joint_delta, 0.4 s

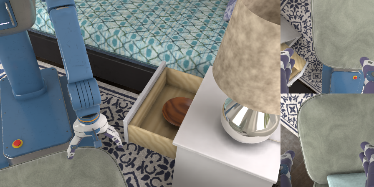R joints 119 0 65 0 -54 -90, 659 -225 691, -1 0 -100, 0 100 0, 126, tips 0 -75 146, 12 74 147, -12 74 147. L joints 120 0 65 0 -54 90, 659 225 691, 0 0 -100, 0 -100 0, 126, tips 0 75 145, 12 -74 147, -12 -74 147. Torso joints 495. Camera 1192 188 1459, -66 22 -72, 33 94 -1

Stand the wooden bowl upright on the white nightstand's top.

R499500502500503500500 L500500502500503500500 T548
